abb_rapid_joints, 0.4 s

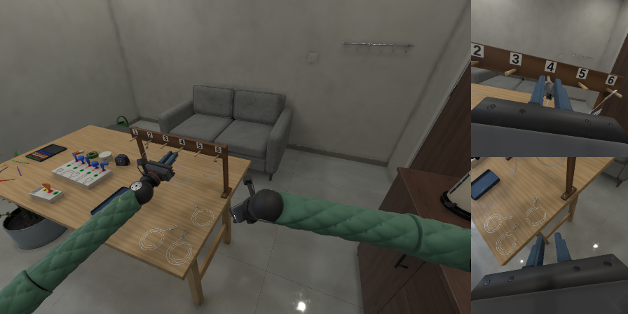R joints 67 26 -88 121 -145 63 51, 636 163 167, 45 53 -72, 76 -65 0, 22. L joints -1 48 -4 112 -47 -12 -87, 791 491 245, 97 -11 21, -11 -99 0, 18. Torso joints 731. Camera 147 29 729, 80 23 -55, 27 -96 0
T_ROB_R: MoveAbsJ [66.9,26.4,-88.0,121.1,-145.3,62.8,51.2], vmax, fine, tool0;
T_ROB_R: g_MoveTo 21.7;
T_ROB_L: MoveAbsJ [-0.5,47.6,-3.5,111.6,-47.0,-11.9,-87.2], vmax, fine, tool0;
T_ROB_L: g_MoveTo 18.1;
Set_torso [730.8];

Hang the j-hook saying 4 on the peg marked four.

T_ROB_R: MoveAbsJ [66.9,26.4,-88.0,121.0,-145.3,62.8,51.3], vmax, fine, tool0;
T_ROB_L: MoveAbsJ [-0.4,45.8,-2.6,111.5,-46.7,-11.3,-89.0], vmax, fine, tool0;
T_ROB_L: g_MoveTo 0.2;
